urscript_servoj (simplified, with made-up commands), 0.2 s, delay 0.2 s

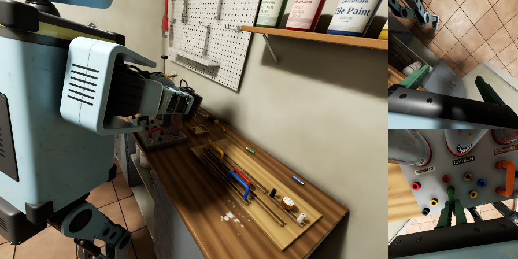R joints 80 11 -81 93 -111 96 112, 414 11 78, 0 0 -100, -53 -85 0, 10. L joints -12 69 41 134 86 -114 32, 253 447 198, 0 -1 -100, 0 100 -1, 110. Torso joints 502. Base. Camera -287 -562 538, 81 31 -50, 42 -90 12
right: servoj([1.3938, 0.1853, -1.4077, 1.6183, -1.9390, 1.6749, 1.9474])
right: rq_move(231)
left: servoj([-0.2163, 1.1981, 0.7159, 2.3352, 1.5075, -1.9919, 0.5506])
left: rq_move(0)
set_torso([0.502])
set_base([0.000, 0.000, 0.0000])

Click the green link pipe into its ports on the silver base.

right: servoj([1.3782, 0.1850, -1.4199, 1.6050, -1.9553, 1.6553, 1.9388])
right: rq_move(254)
set_base([0.000, 0.000, -0.0001])
